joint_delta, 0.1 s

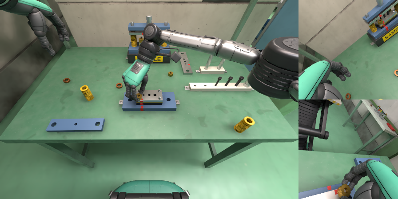R joints 93 14 -93 69 126 -82 -90, 461 44 77, -1 2 -100, -75 66 2, 17, tips 13 31 124, 25 63 126, 6 62 125, -10 40 62, -21 40 56. L joints 96 71 -67 113 -106 83 -140, 517 287 260, -1 0 -100, -100 0 1, 71, tips 15 -4 124, 24 -89 125, 6 -89 125, -10 -40 66, -21 -39 59. Torso joints 235. Base. Head 0 44. Camera 139 0 459, 62 0 -79, 0 -100 0

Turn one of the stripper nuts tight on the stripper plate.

R519619470678453725783485t505520494i497486496m500492496r500500497l500500499 L499500499501499499500499t500500500i500500500m500500500r500500500l500500499 B500500500
